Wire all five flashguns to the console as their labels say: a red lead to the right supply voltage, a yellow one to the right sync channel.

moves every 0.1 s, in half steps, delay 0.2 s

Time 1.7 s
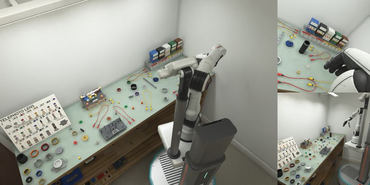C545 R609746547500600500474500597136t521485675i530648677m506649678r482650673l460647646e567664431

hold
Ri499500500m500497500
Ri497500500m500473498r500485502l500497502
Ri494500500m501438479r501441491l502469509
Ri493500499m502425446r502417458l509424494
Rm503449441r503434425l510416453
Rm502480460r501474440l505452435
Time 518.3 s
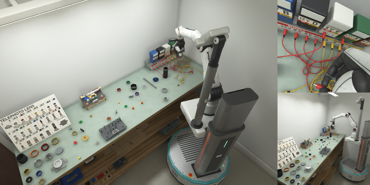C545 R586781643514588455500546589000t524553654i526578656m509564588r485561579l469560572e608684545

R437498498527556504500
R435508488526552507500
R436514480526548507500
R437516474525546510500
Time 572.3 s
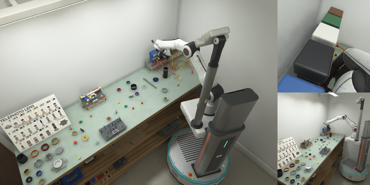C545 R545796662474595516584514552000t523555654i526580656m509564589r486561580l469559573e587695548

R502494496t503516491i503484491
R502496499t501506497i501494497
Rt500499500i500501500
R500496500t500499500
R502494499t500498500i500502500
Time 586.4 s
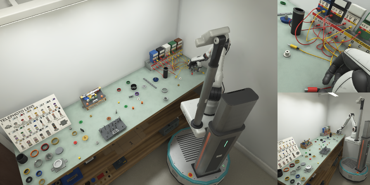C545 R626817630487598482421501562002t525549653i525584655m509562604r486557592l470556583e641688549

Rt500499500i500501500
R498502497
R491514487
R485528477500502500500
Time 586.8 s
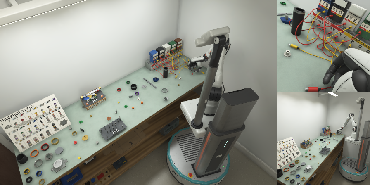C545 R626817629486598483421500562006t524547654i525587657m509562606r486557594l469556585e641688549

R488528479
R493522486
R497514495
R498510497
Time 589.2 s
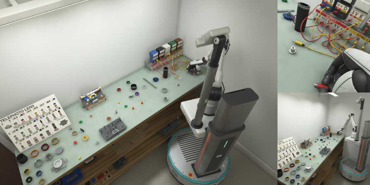C545 R623824626486598483422500563000t525553653i526579655m509562594r486558584l470558576e641689550

Rt501509496m500501497
Rt501510496i502491496m500502498r499502498l500501498
R501502497m500501498
hold
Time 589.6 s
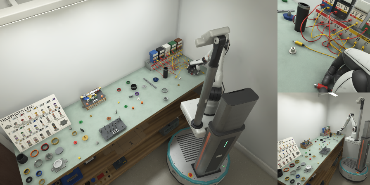C545 R623824626486598483422500563000t525553654i526579655m509564590r486559580l469559572e640689550

R499490496r500502499
R498470497
R493446497499502498500t500508496i501492496
R484426498497506495500t500505498i500495498
R474408498492512491500t500504498i500496498
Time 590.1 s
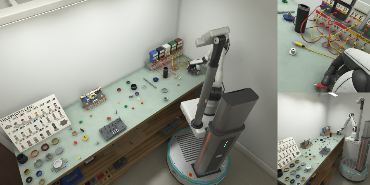C545 R623818625487598483422500563000t525553654i527579656m509564589r486561579l469560572e639686547

R465394497490518488500t500505498i501495498
R460388498490524488500t500507497i501493497
R457386500490528485500t500508496i501492496
R454390504491532487500t501509496i502491496
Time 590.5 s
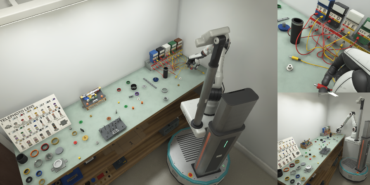C545 R617799625491597479430509571000t525553654i526579656m509564589r486561579l469560572e631675533

R451394509492536488500t501510495i502491495
R448398515496540491500
R443404523500542493500t501511495i502490495
R441418534502544496500
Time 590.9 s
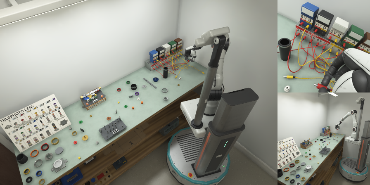C545 R607776627494597475452519586000t525553654i526579656m509564589r486561579l469560572e624669520

R437430546504546499500
R446462560503548501500
R462508570498550501500
R483552573496554501500
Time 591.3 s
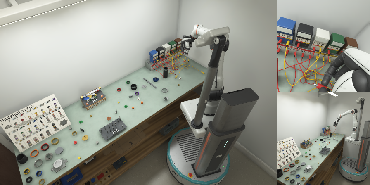C545 R594759636489597480484518597000t525553654i527579656m509564589r486561579l469560572e620668519

R502576568494558502500
R517582563497558502500
R529580562501558502500
R538570568508558502500
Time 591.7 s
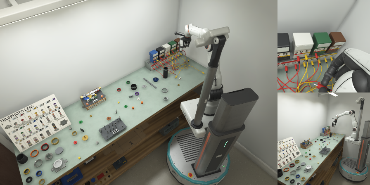C545 R591770652480596482525523594000t525553654i527579656m509564589r486561579l469560572e616675534

R545560576513556501500
R549548578514550503500
R551544581517548503500
R548540576517542503500
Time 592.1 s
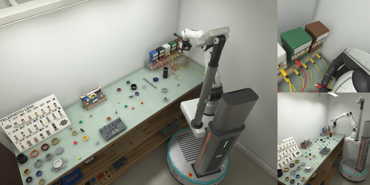C545 R599785671472596499564519575000t525553654i527579656m509564589r486561579l469560572e614684547

R539538563516532502500
R526538547510520501500
R512536533
R505530518
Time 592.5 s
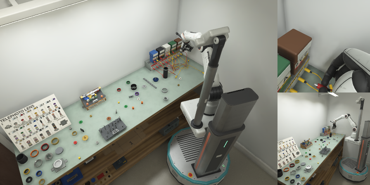C545 R607792685472595514579515560000t525553654i527579656m509564589r486561579l469560572e614694557

R503514505502502499500
Rt501509496i500492496
Rt501506498i500495498
Rt501505498i500496499
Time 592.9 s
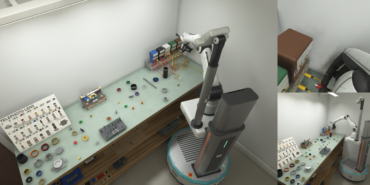C545 R607797689472595515580514558000t525553654i527579656m509564589r486561579l469560572e614697559

R502500499
Ri501495498
Ri501495497
R503498498
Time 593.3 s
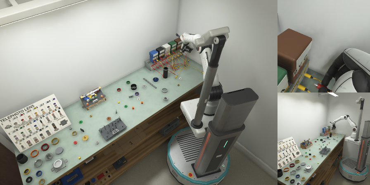C545 R607797689473595516580514558000t526553654i526579657m509564589r486561579l469560572e614697560

hold
R502498499
hold
R498498501
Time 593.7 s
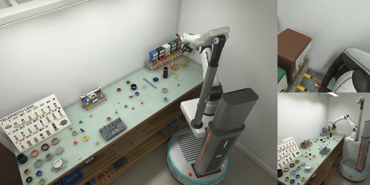C545 R608797689473595516580514558000t526553654i526579657m509564589r486561579l469560572e614697560

R489494509496506498500
R482490519491512494500
R476492525487514492500
R474494526487514492500t500506497i501493497
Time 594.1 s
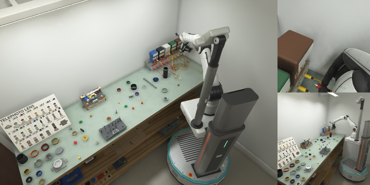C545 R606796692475596514583514554000t526553654i526579657m509564589r486561579l469560572e612701563

R478496521t500508496i501492496
R483498518t501509496i502491495
R490498514i502490495
R492498510i502492496
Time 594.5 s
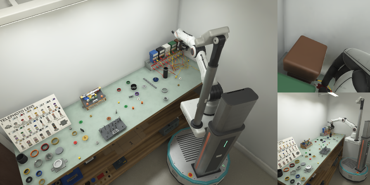C545 R602795697480597509587514547000t526553654i526579657m509564589r486561579l469560572e607715570

R493498507t500507496i501493496
R494498506t500504498i501496498
R496498505t500505498i501495498
R496498505
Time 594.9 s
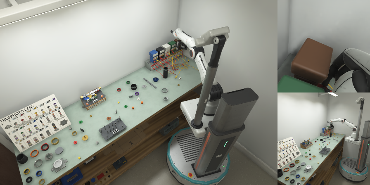C545 R600796699479597510587514548000t525553654i526579657m509564589r486561579l469560572e607719571

R497498502t501506497i501494497
Rt502507496i501493496
Rt502509496i501492495
Rt503510496i502491495
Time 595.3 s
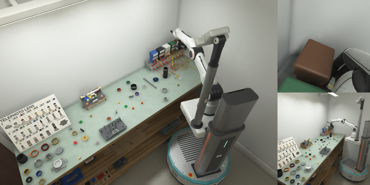C545 R600795700479597510587514548000t524553654i526579657m509564589r486561579l469560572e606720572

Rt503513494i502488493m500500501l500500501
R498498501t504520490i504481489r500500501
R498500501503500501500t505522488i505480487
R497500502504500502500t505522488i505479487l501500500
